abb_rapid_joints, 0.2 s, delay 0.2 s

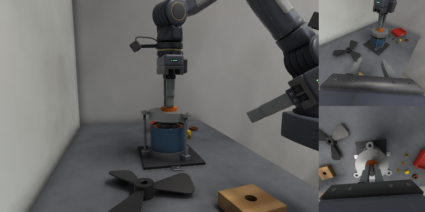R joints 5 32 0 89 -23 59 22, 510 -279 150, 1 0 -100, -25 -97 -1, 13. L joints 21 43 41 123 -42 -7 -23, 443 -36 157, 35 -77 -53, -91 -41 0, 56. Torso joints 487. Base. Camera 790 266 235, -42 -90 -15, -91 42 -1
T_ROB_R: MoveAbsJ [4.8,31.6,0.1,89.3,-23.4,58.5,21.9], vmax, fine, tool0;
T_ROB_R: g_MoveTo 13.5;
T_ROB_L: MoveAbsJ [21.5,43.2,40.6,123.3,-42.0,-7.0,-23.0], vmax, fine, tool0;
T_ROB_L: g_MoveTo 55.8;
Set_torso [486.7];
Set_base [0.0,0.0,0.0];

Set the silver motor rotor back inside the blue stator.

T_ROB_R: MoveAbsJ [5.0,32.3,0.0,89.6,-23.6,57.5,22.0], vmax, fine, tool0;
T_ROB_R: g_MoveTo 0.2;
T_ROB_L: MoveAbsJ [21.5,43.2,40.6,123.3,-42.0,-7.1,-23.0], vmax, fine, tool0;
Set_base [-0.2,0.0,0.0];
